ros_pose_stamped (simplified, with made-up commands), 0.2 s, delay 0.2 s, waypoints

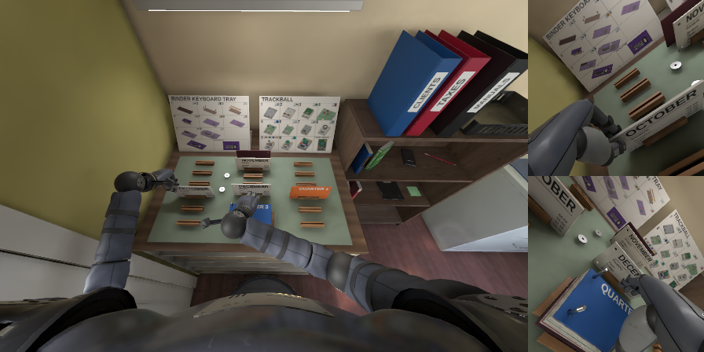R 407 59 66, 6 -19 -98, 100 1 6, 96, tips 15 -19 119, 21 112 120, 4 113 122, -13 113 117, -27 108 100. L 514 376 84, 0 -3 -100, -100 1 0, 0, tips 15 -38 124, 21 -52 126, 4 -53 126, -13 -47 122, -27 -49 110. Base. Head 0 54. Camera 123 0 716, 58 0 -81, 0 -100 0
right_pose: {position: {x: 0.4072, y: 0.0591, z: 0.0659}, orientation: {x: 0.702, y: 0.705, z: -0.048, w: 0.088}}
right_gripper: {position: 0.0960}
right_thumb: {thumb_x: 0.0149, thumb_y: -0.0194, thumb_z: 0.1192}
right_index: {index_x: 0.0211, index_y: 0.1123, index_z: 0.1203}
right_middle: {middle_x: 0.0036, middle_y: 0.1134, middle_z: 0.1218}
right_ring: {ring_x: -0.0128, ring_y: 0.1133, ring_z: 0.1174}
right_little: {little_x: -0.0272, little_y: 0.1076, little_z: 0.1000}
left_pose: {position: {x: 0.5138, y: 0.3756, z: 0.0835}, orientation: {x: 0.703, y: -0.711, z: 0.012, w: 0.011}}
left_gripper: {position: 0.0000}
left_thumb: {thumb_x: 0.0154, thumb_y: -0.0379, thumb_z: 0.1244}
left_index: {index_x: 0.0214, index_y: -0.0522, index_z: 0.1262}
left_middle: {middle_x: 0.0044, middle_y: -0.0528, middle_z: 0.1257}
left_ring: {ring_x: -0.0128, ring_y: -0.0468, ring_z: 0.1218}
left_little: {little_x: -0.0274, little_y: -0.0492, little_z: 0.1096}
base: {forward: 0.0000, left: 0.0000, turn_left: 0.000}
head: {pan: 0.001, tilt: 0.949}

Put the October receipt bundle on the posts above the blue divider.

right_pose: {position: {x: 0.4072, y: 0.0591, z: 0.0959}, orientation: {x: 0.704, y: 0.704, z: -0.043, w: 0.083}}
right_thumb: {thumb_x: 0.0149, thumb_y: -0.0197, thumb_z: 0.1189}
right_index: {index_x: 0.0211, index_y: 0.1125, index_z: 0.1202}
right_middle: {middle_x: 0.0037, middle_y: 0.1136, middle_z: 0.1217}
right_ring: {ring_x: -0.0128, ring_y: 0.1135, ring_z: 0.1173}
right_little: {little_x: -0.0278, little_y: 0.1107, little_z: 0.0976}
left_pose: {position: {x: 0.5138, y: 0.3756, z: 0.1135}, orientation: {x: 0.703, y: -0.711, z: 0.012, w: 0.012}}
left_thumb: {thumb_x: 0.0163, thumb_y: -0.0517, thumb_z: 0.1196}
left_index: {index_x: 0.0204, index_y: -0.0418, index_z: 0.1221}
left_middle: {middle_x: 0.0043, middle_y: -0.0468, middle_z: 0.1237}
left_ring: {ring_x: -0.0128, ring_y: -0.0465, ring_z: 0.1217}
left_little: {little_x: -0.0274, little_y: -0.0489, little_z: 0.1096}
base: {forward: 0.0000, left: 0.0000, turn_left: -0.001}
head: {pan: 0.006, tilt: 0.947}
